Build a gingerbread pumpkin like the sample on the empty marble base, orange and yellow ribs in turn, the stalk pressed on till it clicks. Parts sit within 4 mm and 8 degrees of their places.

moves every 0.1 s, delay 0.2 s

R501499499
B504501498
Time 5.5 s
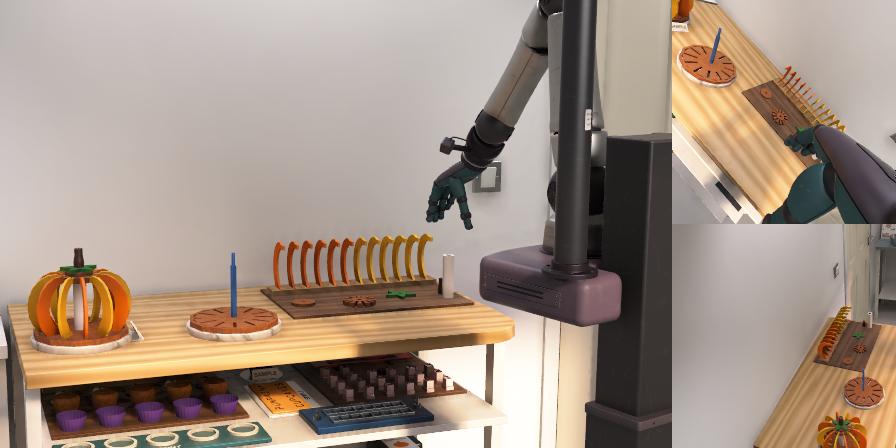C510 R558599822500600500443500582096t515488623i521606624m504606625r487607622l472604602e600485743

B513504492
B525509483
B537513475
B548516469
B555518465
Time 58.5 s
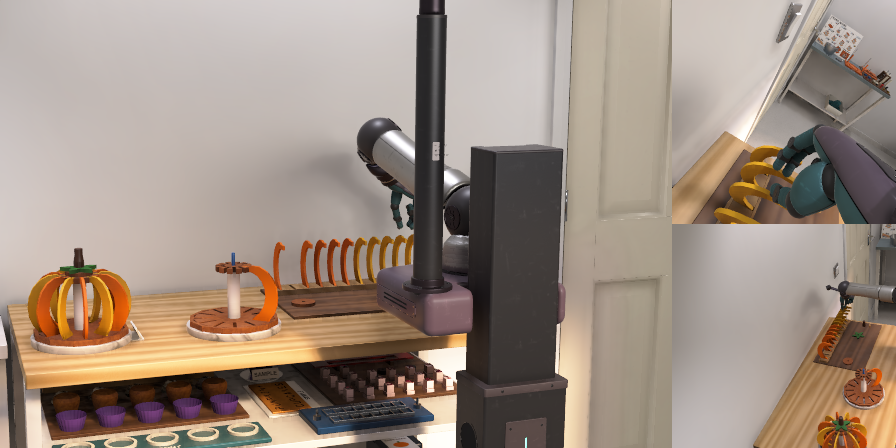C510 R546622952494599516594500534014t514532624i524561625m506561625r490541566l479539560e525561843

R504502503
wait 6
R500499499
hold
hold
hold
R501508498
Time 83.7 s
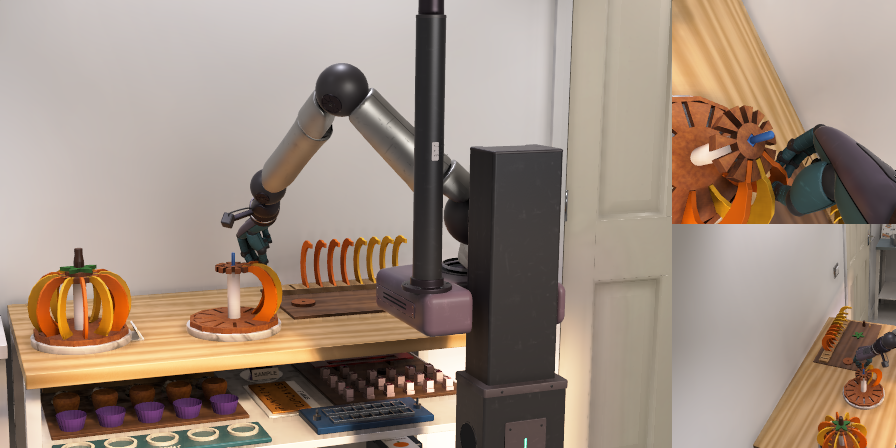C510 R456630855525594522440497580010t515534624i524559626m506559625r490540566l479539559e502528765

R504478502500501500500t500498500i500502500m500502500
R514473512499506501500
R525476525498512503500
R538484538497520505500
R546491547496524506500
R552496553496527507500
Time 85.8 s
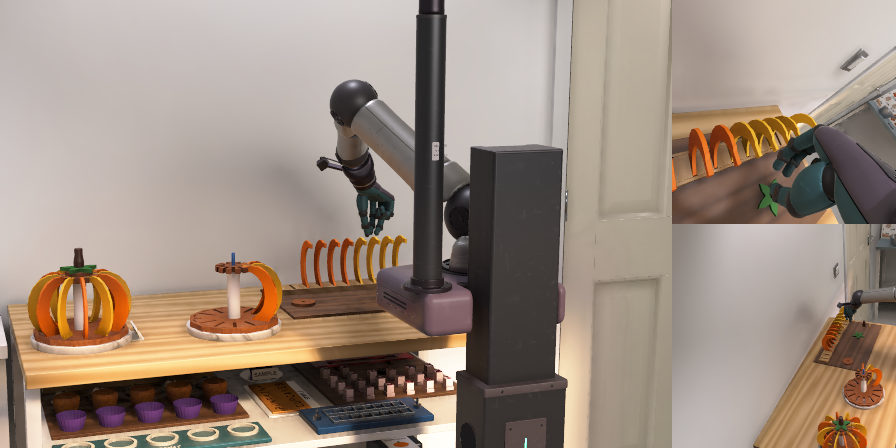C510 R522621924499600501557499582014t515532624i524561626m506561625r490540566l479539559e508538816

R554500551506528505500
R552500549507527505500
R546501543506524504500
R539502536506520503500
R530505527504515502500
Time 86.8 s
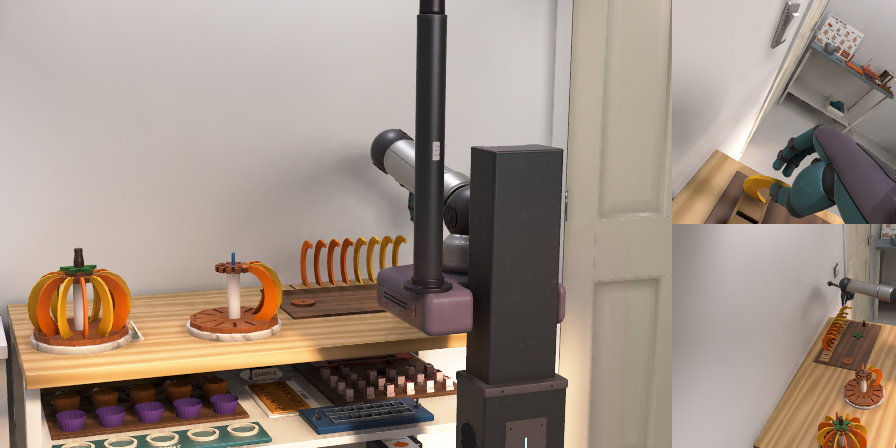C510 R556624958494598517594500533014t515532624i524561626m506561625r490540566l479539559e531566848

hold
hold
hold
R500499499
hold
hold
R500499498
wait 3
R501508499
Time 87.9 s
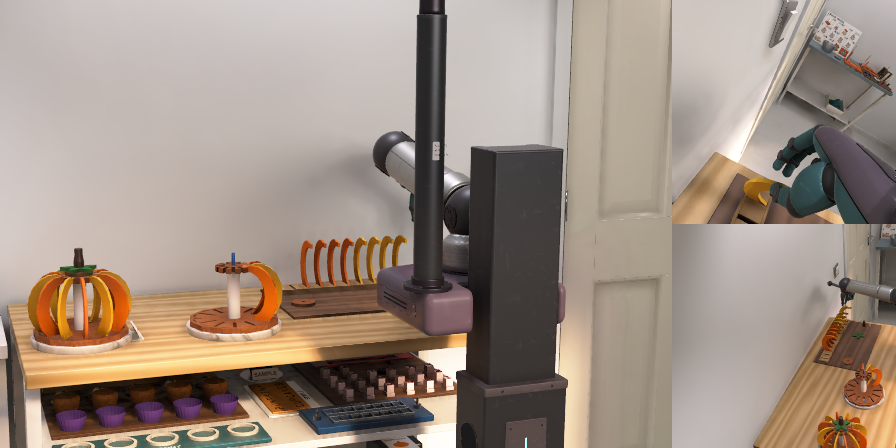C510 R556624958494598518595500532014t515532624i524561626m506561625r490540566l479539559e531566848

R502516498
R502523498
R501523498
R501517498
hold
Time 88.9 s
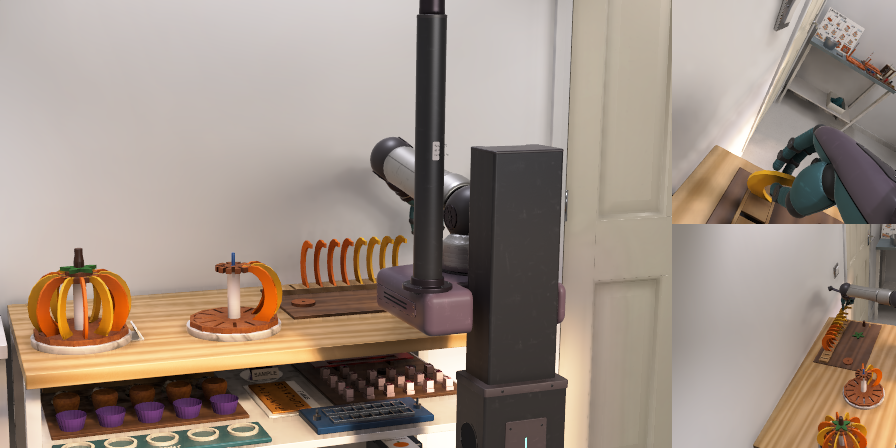C510 R556632958494598518595500532012t515533624i524560626m506560626r490540566l479539559e530569849

Rt500499500
Rt500502499i499497499m500499499
Rt500505498m500500498r500500498l500500499
Rt501507499i499498499m500499499r500500497l500500498
hold
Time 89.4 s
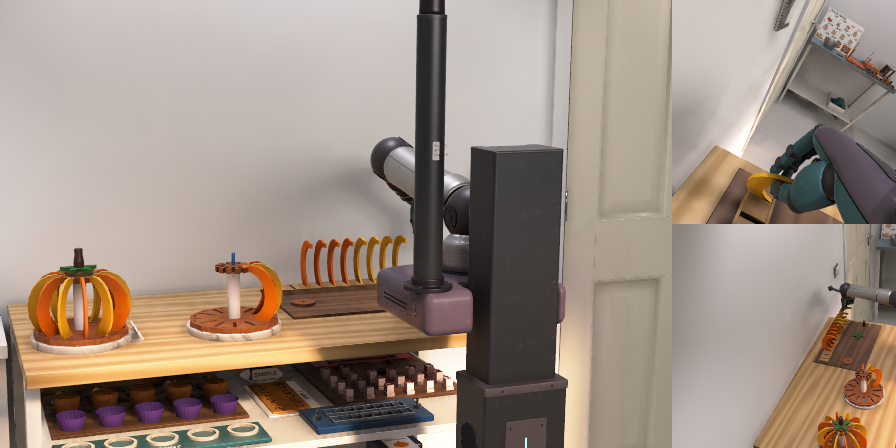C510 R556632958494598518595500532004t515535625i524553626m506554626r490540566l479539559e530570849

Rr500501498l500501498
hold
hold
R501490497500499500500
R502479494500497500500
R505469488500493500500
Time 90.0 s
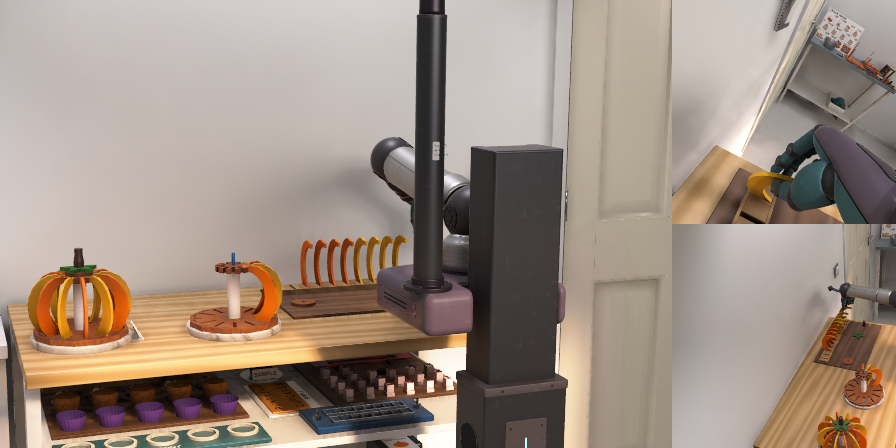C510 R556632958494598518595500532003t515537625i524554626m506555626r490541563l478540556e530569849

R508465480500488500500e485459478
R512464467500481500500
R514464455500474499500
R509467444499468499500
R499474438499464499500
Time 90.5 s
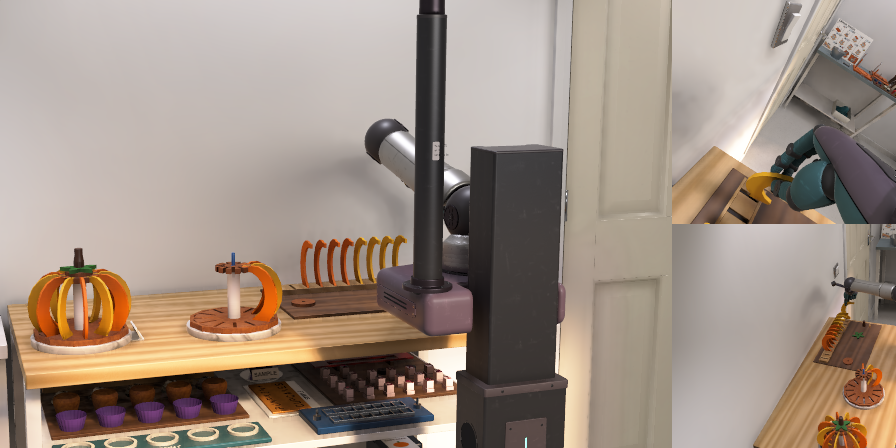C510 R559620951491598516589500546003t515537625i524554626m506555626r490541563l478540556e525550839

R486482435497462499500
R475489436496462499500
R467494440490463499500
R463498444485464499500
R460500446483465500500
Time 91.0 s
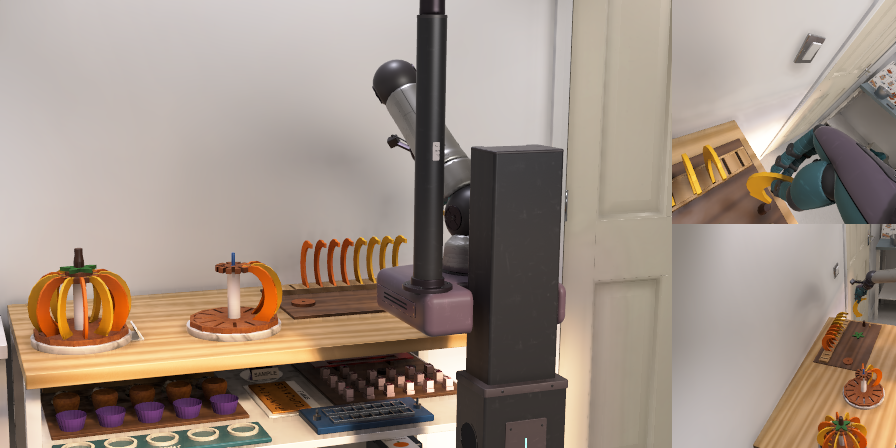C510 R555611926486599508555501583003t515537625i524554626m506555626r490541563l478540556e534521817

R458501446484465501500
R457501444487465502500
R456501442490464503500
R456501441494464504500
R456501440498465505500
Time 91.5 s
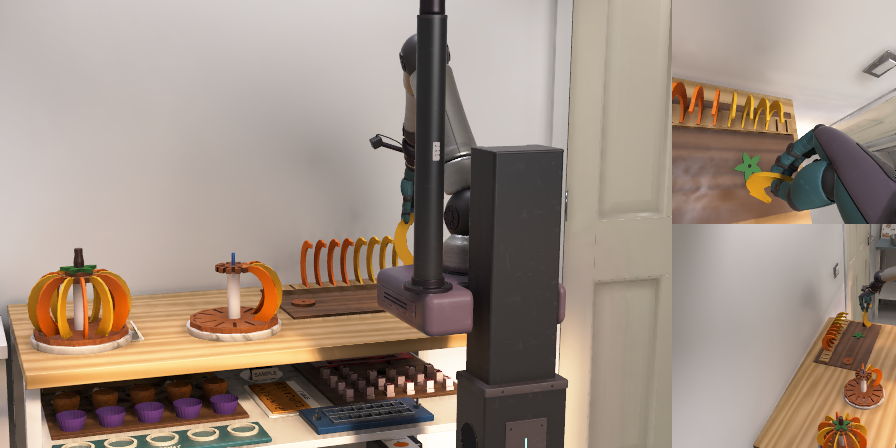C510 R538612903489598481509520598003t515537625i524554626m506555626r490541563l478540556e546511808

R456501440501466506500
R456501439504466506500
R456501439507466506500
R457501439509466506500
R457501439511466506500
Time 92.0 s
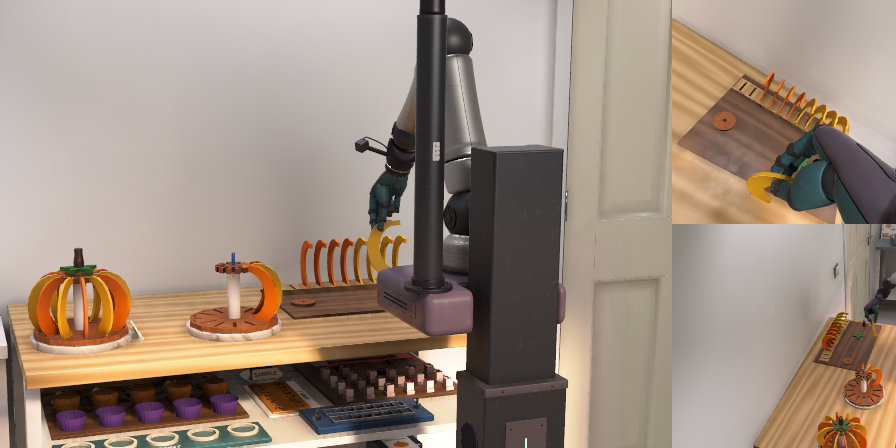C510 R520612879494597476461520590003t515537625i524554626m506555626r490541563l478540556e555505797

R458501439512466506500
R458502440510466505500
R458502440508465504500
R456502440505465502500
R456501439503464501500
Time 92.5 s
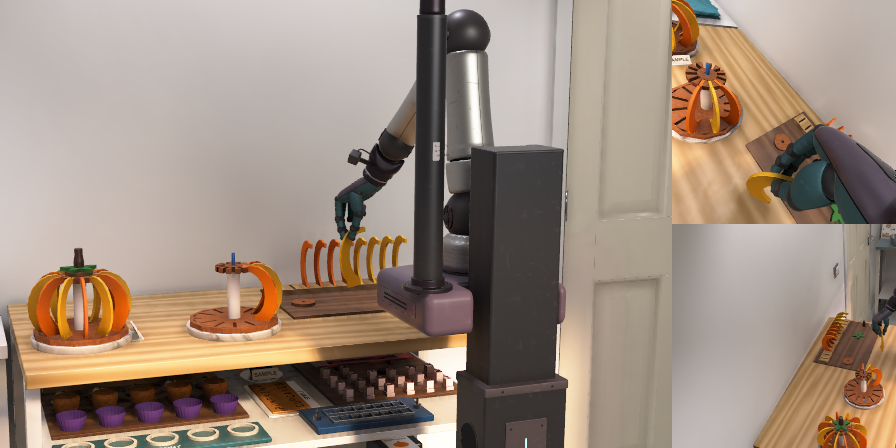C510 R502613855495599488422504563003t515537625i524554626m506555626r490541563l478540556e561502789

R455501439502464501500
R455502439501464501500
R455502441501464500500e485504513
R454503446501463500500e480507520
R452506456501461500500e473512531
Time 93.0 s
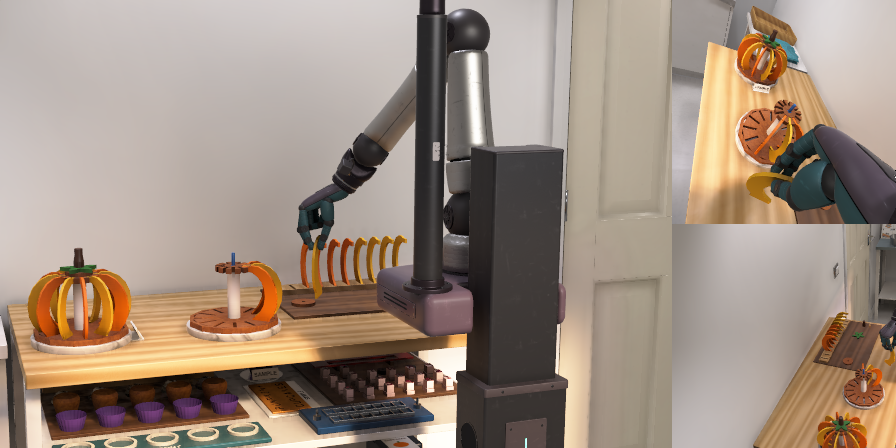C510 R486614833499600491403501523003t515537625i524554626m506555626r490541563l478540556e560503789

R451509471501460501500e467518542
R453512495500462501500
R458516516500465501500
R467517526500472501500
R476516527501478501500
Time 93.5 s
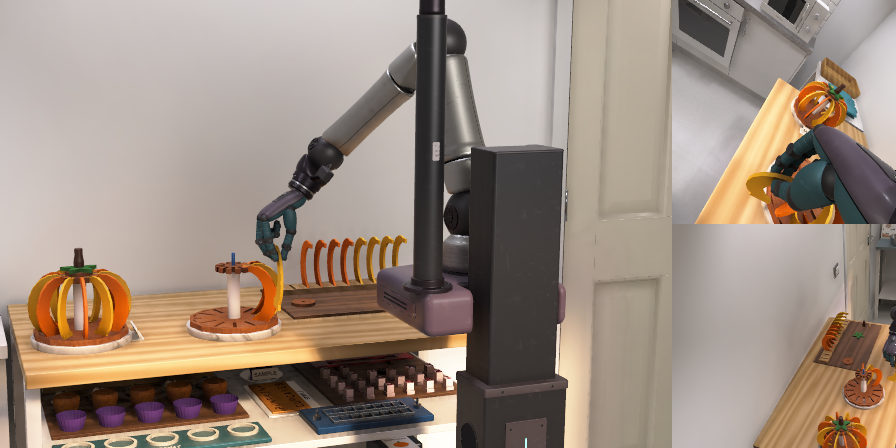C510 R466617817503600493405501469003t515537625i524554626m506555626r490541563l478540556e549508802

R485515520501486501500
R491515514501491501500
R495511507
hold
R500501501500499500500
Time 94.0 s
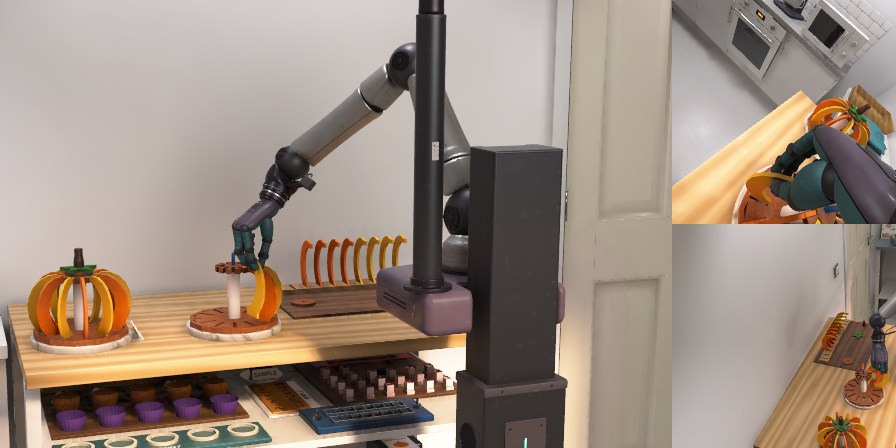C510 R455624827505600495419501441003t515537625i524554626m506555626r490541563l478540556e537520819

hold
hold
hold
R501501499501501501500
R500502498501502501500
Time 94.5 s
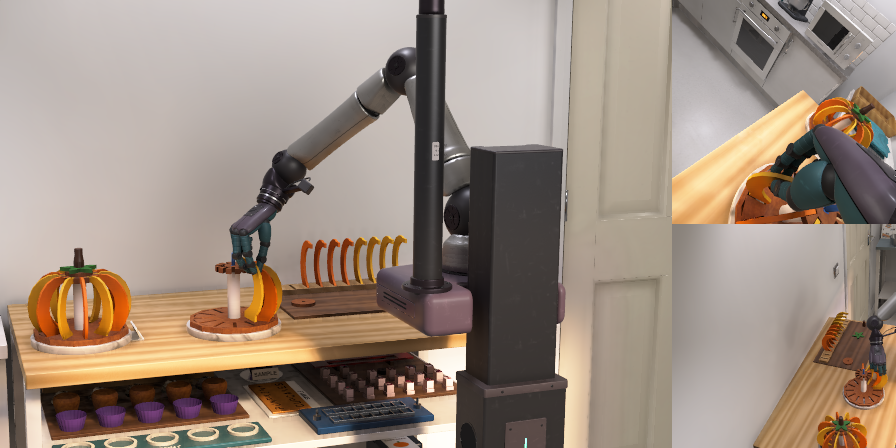C510 R455625827505600495420501440003t515537625i524554626m506555626r490541563l478540556e536521819

R500503498
hold
R501502499501501500500
hold
R502502500
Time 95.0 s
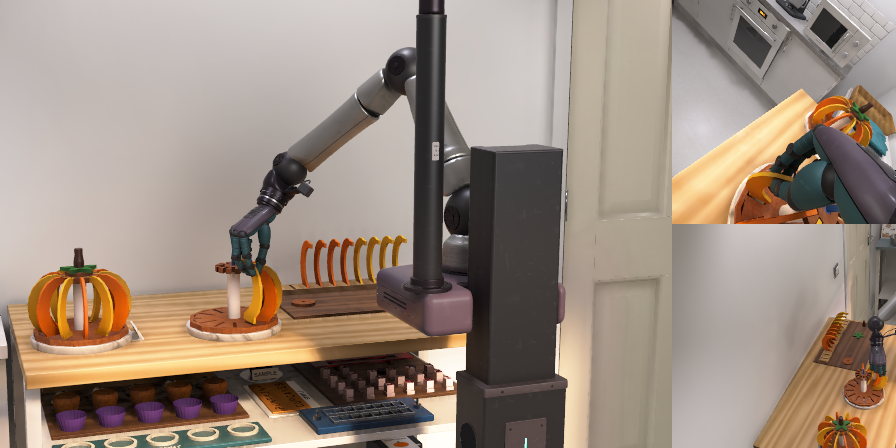C510 R454627827504600496419501442003t515537625i524554626m506555626r490541563l478540556e536521819

R501502500500500500500
R501502500
R501502500
hold
hold
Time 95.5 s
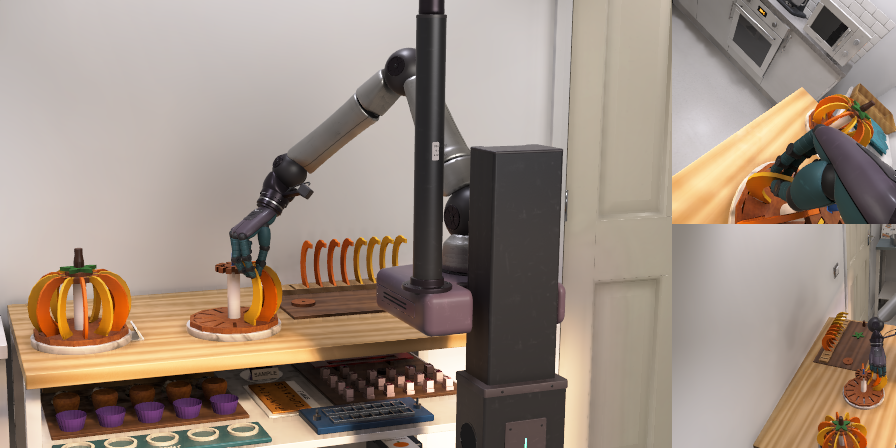C510 R454628827504600496419501442003t515537625i524554626m506555626r490541563l478540556e536521819

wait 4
R502499499
hold
hold
hold
R501499499499501500500
R501500499498501499500
R500500501497501498500
R499500502497501497500
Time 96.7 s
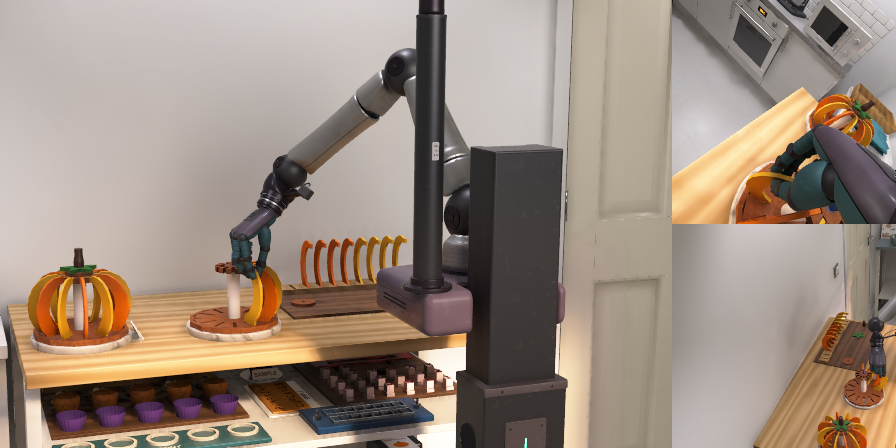C510 R455628827504600496418501442003t515537625i524554626m506555626r490541563l478540556e536521820

R499500503496501497500
R498500503496500497500
R499500504496500498500
R499500503497500498500
R500500502
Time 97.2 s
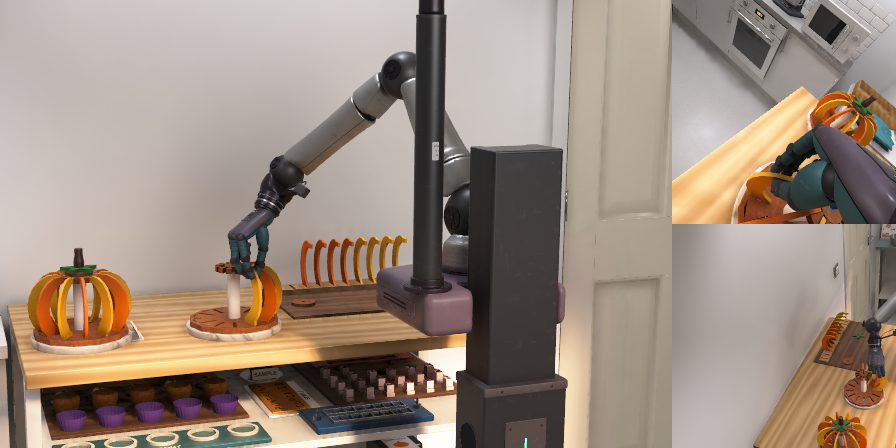C510 R454628828508599490418501443003t515537625i524554626m506555626r490541563l478540556e533524822

hold
hold
hold
R500501500499500500500
R500503501499500499500
R500504501498500499500
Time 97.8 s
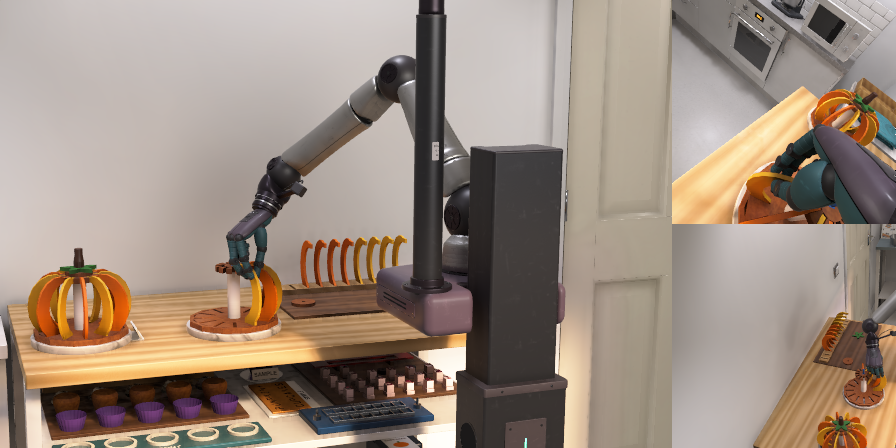C510 R453629829510599488418501443003t515537625i524554626m506555626r490541563l478540556e533525822

R500504501t500504498i500498499m500498499r500500499
Rt500501500i500499500m500499500
Rt500499500i500501500m500501500r500500501
R501500500t500497500i500503500m500504500r500500501
Rt500495500i500505500m500505500
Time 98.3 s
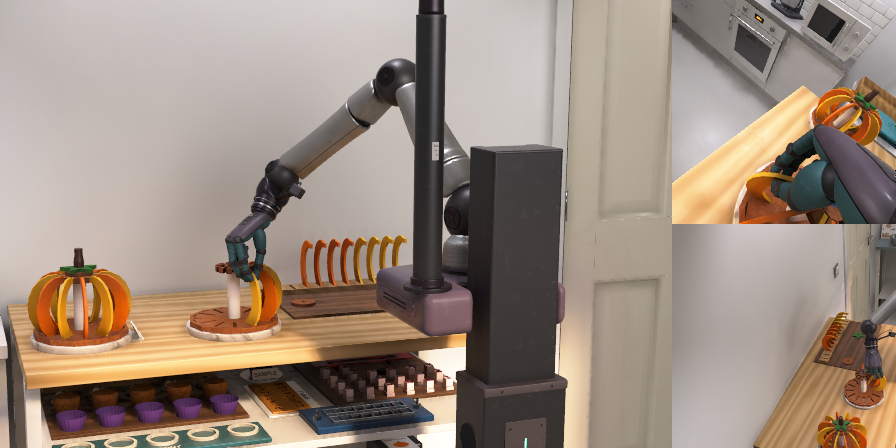C510 R453630829511598486418501443003t515536625i524554626m507555626r490541562l478540556e531527824

Rt500496500
Rt500499500i499504500m500502500r500500501l500500501
Rt500502499i499502499r500500502l500500502
Ri500500499m500500499
Rr500500502
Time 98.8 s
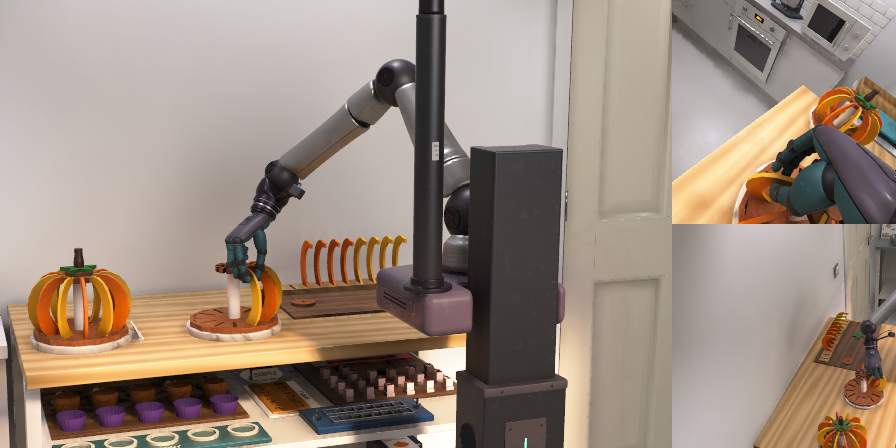C510 R453630829511598486418501443013t515532625i524560626m507560626r490541563l478540557e531527824

Rt500501500l501499501
Rr500499501
hold
Rl500500501
hold
R501493499
R501483499500501500500
R502470500500505500500t500498500i500502500m500502500
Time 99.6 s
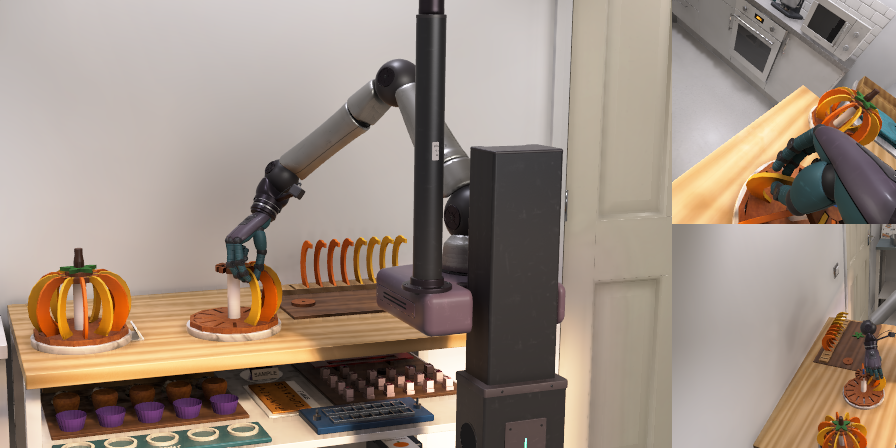C510 R453630829511598486418501443010t515534624i524559625m507560625r490540566l478539560e531527824

R503460501500513500500
R506461508500522500500
R511470519500532500500
R515482531500537500500
R519491539499540500500e517483482
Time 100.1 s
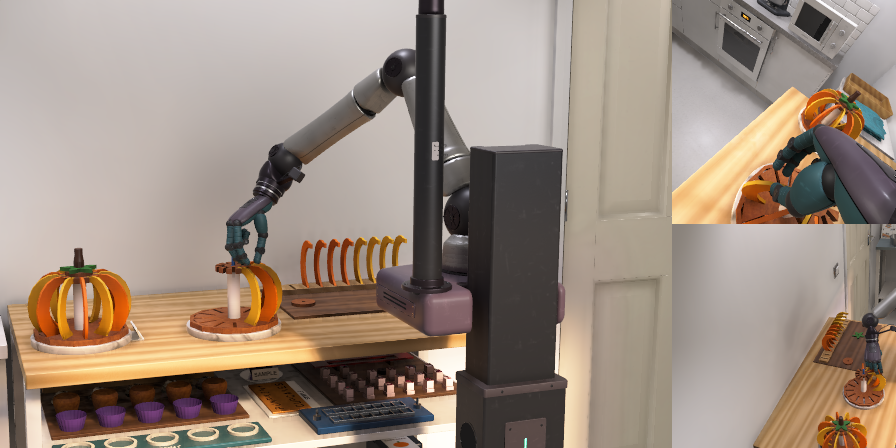C510 R453620830509598485412501453014t515533624i524561625m507562625r490540566l478539560e536520818

R520497543499541500500
R521500545500541501500
R522501546500541501500
R523501547501541500500
R522502547499540498500
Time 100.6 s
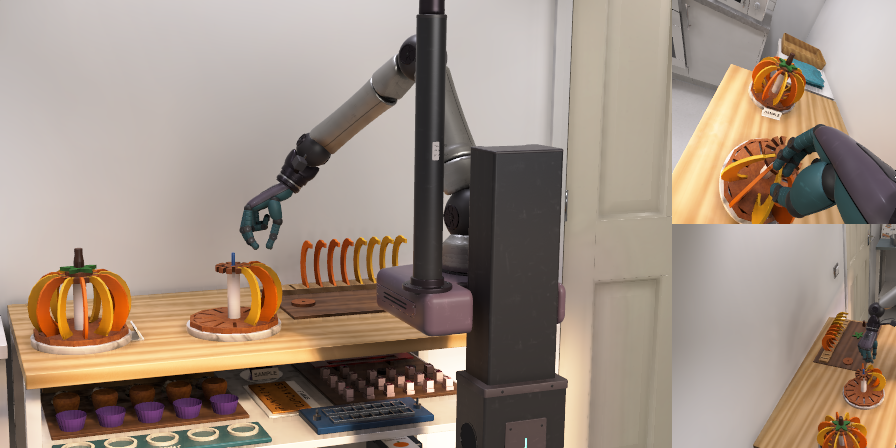C510 R460616847499598482401501512014t515532624i524561625m507562625r490540566l478539560e544513810

R520502546496539495500
R519502545493537492500
R518502544491536488500
R518502544491535487500
R518502544493536487500
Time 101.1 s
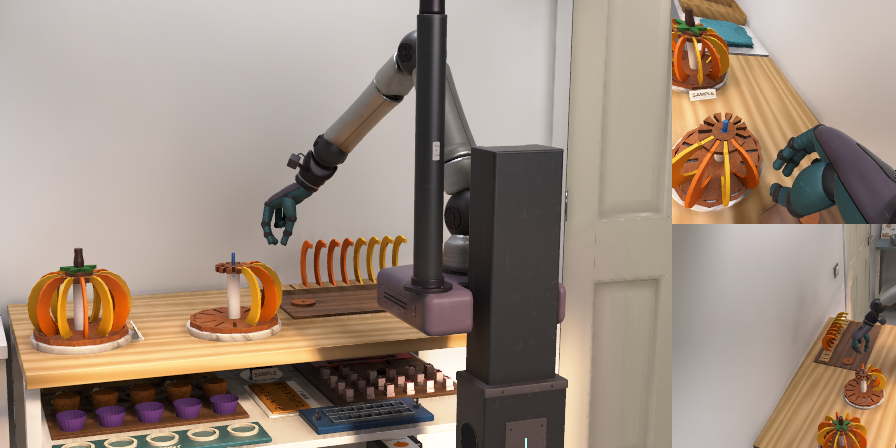C510 R468617866494598479422509562014t515532624i524561625m507562625r490540566l478539560e538513806

R519502544497537489500
R520501544502539492500
R521501543508539496500
R521501541513539501500e463516482
R520501539516538505500e462519480
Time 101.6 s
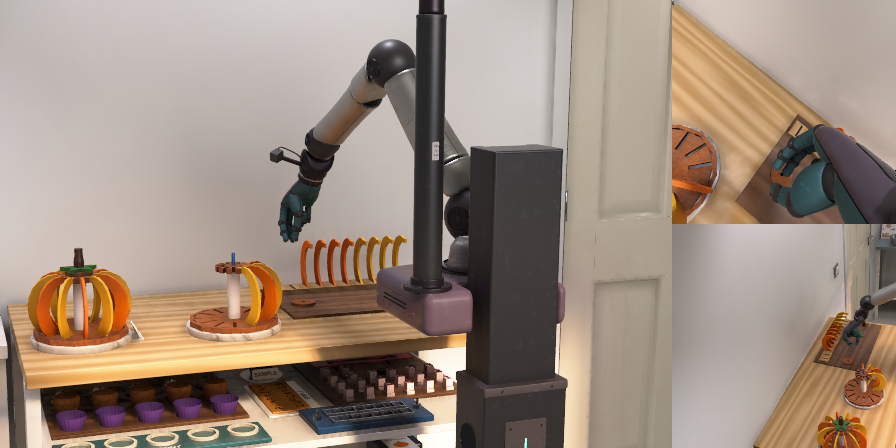C510 R475618884496597475465523591014t515532624i524561625m507562625r490540566l478539560e522519803

R520502538517538507500
R520502539515538507500
R520502541510539504500
R520501544506540502500
R520501546503540501500
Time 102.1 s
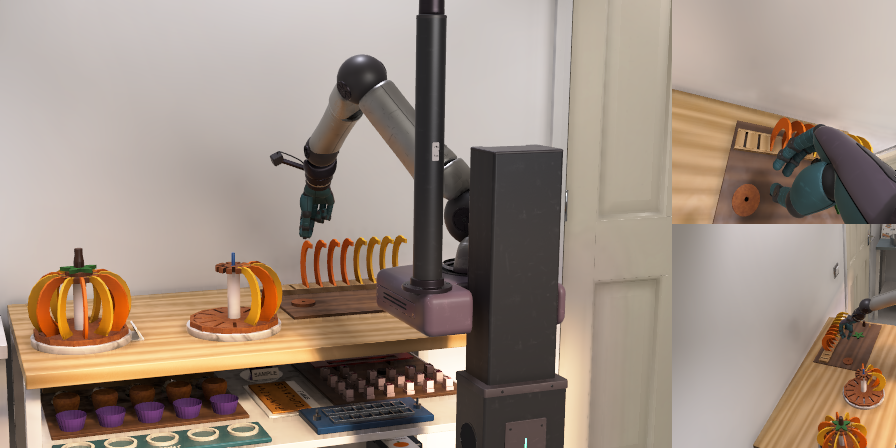C510 R481619900484599497511505599014t515532624i524561625m507562625r490540566l478539560e510526797

R519502546502541500500
R520502546501541500500
R519503544500540500500
R519503542500538500500
R517504537500534500500
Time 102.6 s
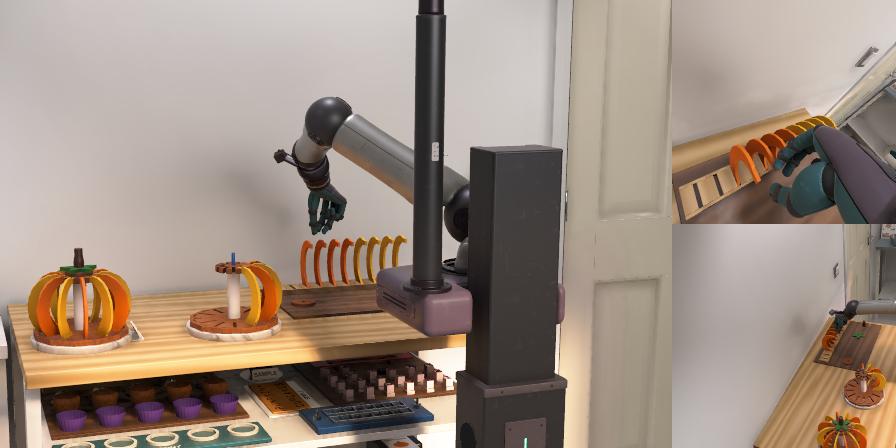C510 R490620921486598512567500574014t515532624i524561625m507562625r490540566l478539560e495553809

R514504530501528500500
R511505523501522500500
R509508517501516500500
R507508512500511500500
hold
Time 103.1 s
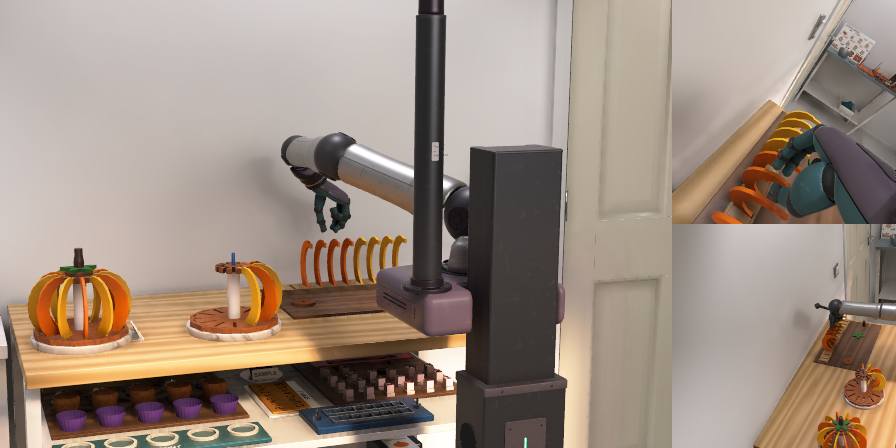C510 R495622935493598518592500540014t515532624i524561625m507562625r490540566l478539560e503569829

R503502502500503501500
hold
hold
R501499499500500500500
hold
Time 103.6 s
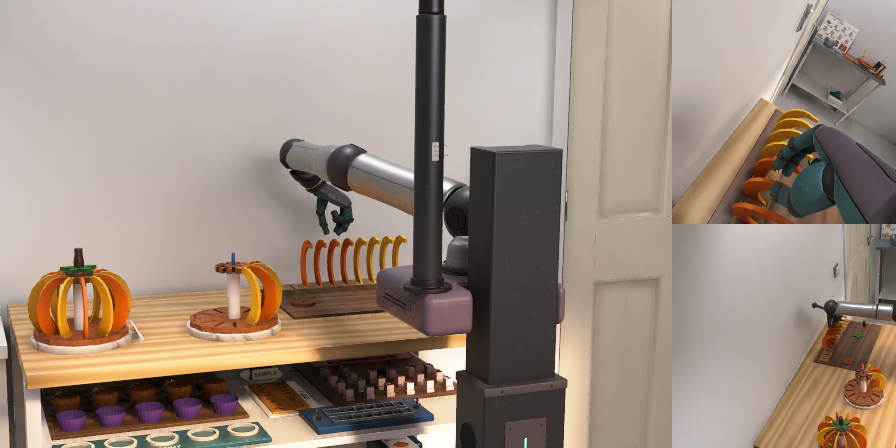C510 R496624937494598518595500532014t515532624i524561625m507562625r490540566l478539560e506572833

hold
R502499499
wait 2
R502508499
R503517499
R503524499
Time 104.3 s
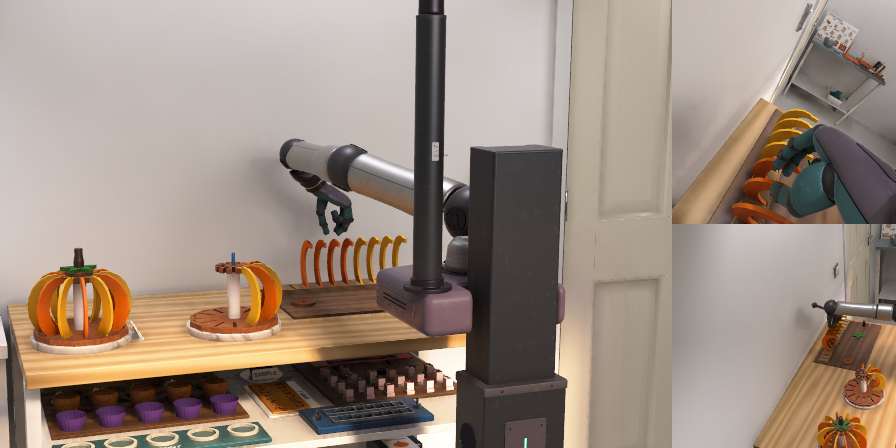C510 R496624938494598518595500532014t515532624i524561625m507562625r490540566l478539560e506572833

R502523499
R502516498
hold
hold
Rt500505500i500495500m500496501
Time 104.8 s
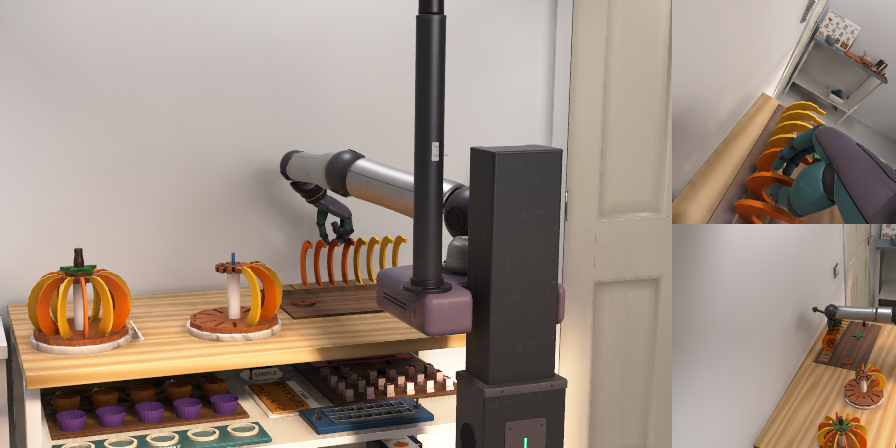C510 R496632937494598518595500533014t515532624i524561625m507560625r490540566l478539560e505576833

R503501500
Rt500505500i499495500m500496501
Rt500504500i499494500m500495500
Rt500499500i500495500m500499500
Rt500501499i500497499m500499499
